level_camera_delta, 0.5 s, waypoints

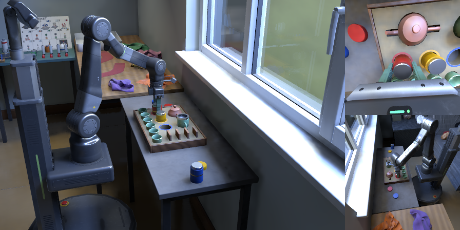R -80 776 1779, 0 100 0, 27 0 -96, 50. Base. Camera 1584, 0 42 91, 100 0 0

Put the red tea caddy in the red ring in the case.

R500510500501500500511 B500500500
